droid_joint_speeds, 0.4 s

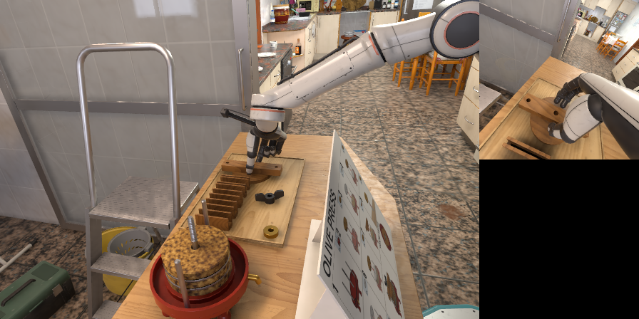R joints -5 53 67 -65 63 104, 843 -60 47, 26 3 -96, 12 -99 0, 52, tips 21 30 177, 34 103 178, 9 103 178, -14 57 94, -30 56 85. Torso joints 557. Base. Camera 481 781 555, 39 -79 -47, -91 -40 -7

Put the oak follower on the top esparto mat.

[0.00, 0.01, -0.01, 0.00, 0.00, 0.00, 0.70, 0.000, 0.015, 0.000, 0.000, -0.013, 0.000, 0.000, -0.018, 0.000, 0.000, 0.000, 0.000, 0.000, 0.000, 0.000, 0.000, 0.000, 0.000, 0.000]
